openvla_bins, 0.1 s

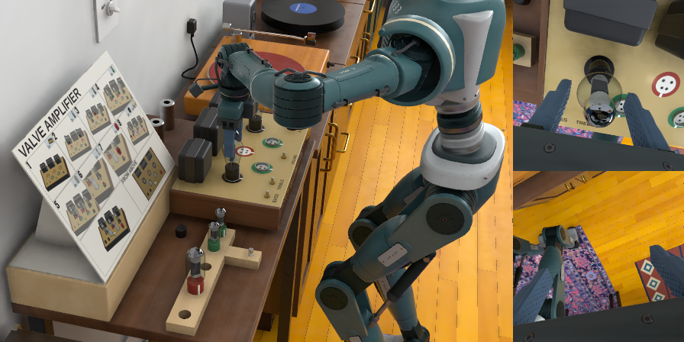R 379 -504 2192, -4 83 55, 41 -49 77, 110. L -52 -61 1767, -4 83 55, 23 -53 82, 60. Base. Camera 1848, 4 -83 -55

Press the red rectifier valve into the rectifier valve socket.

128 128 128 128 128 128 255 128 118 121 129 128 127 139 128 128 128
